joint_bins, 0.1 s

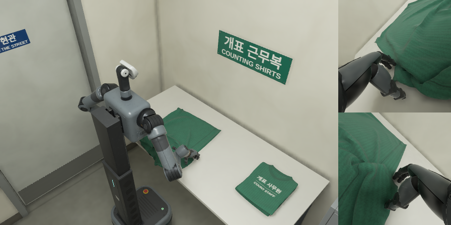R joints -14 50 -49 106 -18 -38 71, 369 -223 22, -2 0 -100, 100 7 -2, 70, tips 16 4 124, 27 90 125, 6 90 124, -16 90 121. L joints -31 51 -34 109 -16 -24 56, 313 283 25, 0 0 -100, -98 18 0, 80, tips 17 2 124, 28 -95 125, 6 -95 124, -17 -95 121. Torso joints 841. Base. Camera -599 -1172 1668, 48 58 -65, 75 -66 -4

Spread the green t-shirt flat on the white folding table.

128 128 128 128 128 128 128 168 129 129 128 128 127 128 128 128 128 128 128 128 128 128 128 128 128 128 128 213 128 128 128 128 128 128 128 128 128 128 128 128 128 128 128 128
